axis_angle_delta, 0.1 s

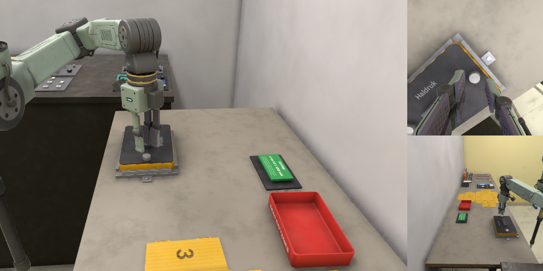R 535 33 89, 0 0 -100, -66 -75 0, 28. Base. Camera 566 -630 459, 14 87 -47, 99 -14 3

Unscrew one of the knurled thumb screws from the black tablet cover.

position: 0.0 0.0 -0.6; rotation: -0.53 -0.66 -0.54 0.2
base: 0.0 0.0 0.0
